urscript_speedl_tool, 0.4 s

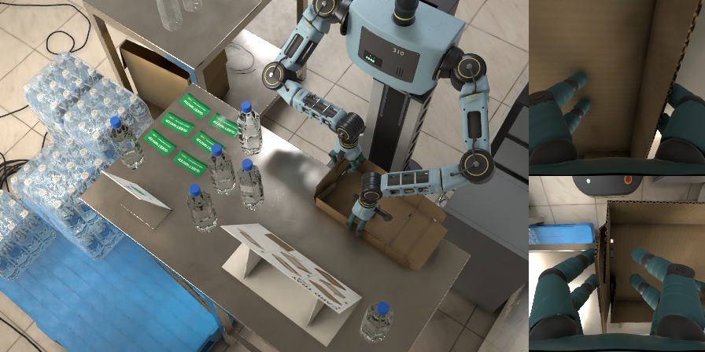R 190 1756 976, 3 100 -2, 79 -3 -61, 36, tips 19 -28 132, 19 24 131, -19 24 131, -19 -29 132. L 231 1819 788, -6 99 -8, -61 -10 -79, 70, tips 19 44 131, 19 -42 131, -19 -42 130, -19 43 131. Base. Camera 1840, -4 88 47, 100 5 0

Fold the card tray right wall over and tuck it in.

speedl(in_tool([0.000, -0.013, 0.000, 0.01, 0.01, 0.00]), a=5) # right
rq_move(154) # right
set_thumb([0.000, -0.005, 0.000]) # right
set_index([0.000, 0.010, 0.000]) # right
set_middle([0.000, 0.009, 0.000]) # right
set_ring([0.000, 0.004, -0.003]) # right
speedl(in_tool([0.000, 0.000, 0.000, 0.00, 0.00, 0.00]), a=5) # left
rq_move(88) # left
set_thumb([-0.001, 0.007, -0.001]) # left
set_index([0.000, -0.012, 0.000]) # left
set_middle([0.000, -0.012, 0.000]) # left
set_ring([0.000, 0.011, 0.001]) # left
set_base([0.000, 0.000, 0.000])
